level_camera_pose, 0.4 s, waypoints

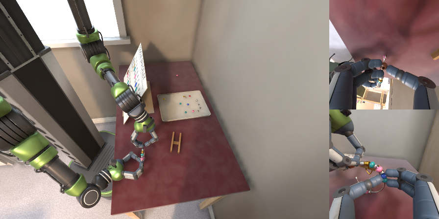R -78 668 249, 96 -1 28, 28 -16 -95, 5, tips 0 -12 129, 12 11 130, -12 11 130. L -82 659 322, -7 89 -44, 99 12 7, 5, tips 0 13 129, 12 -13 131, -12 -7 130. Base. Camera 732, 2 77 64, 100 -2 0
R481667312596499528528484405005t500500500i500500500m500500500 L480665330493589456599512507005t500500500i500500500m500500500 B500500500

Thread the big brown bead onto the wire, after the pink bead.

R480667312596499528528484405000t500503498i500495497m500497499 L480666330500596473598495479000t500498499i500504499
